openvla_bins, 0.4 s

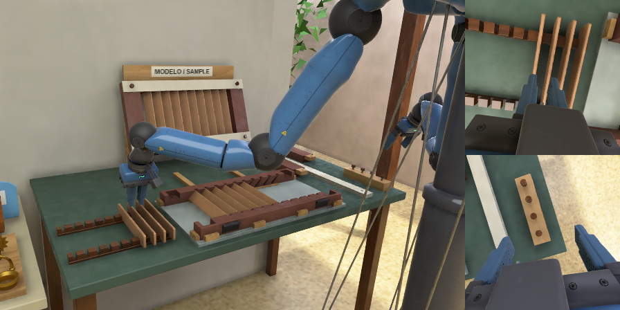R 655 -41 1522, -27 66 70, 90 -8 42, 94. L -282 130 1102, -23 80 55, 84 -12 53, 19. Base. Camera 558, 5 -95 -30

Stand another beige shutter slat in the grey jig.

128 128 128 128 128 128 255 123 141 129 128 128 128 51 128 128 128
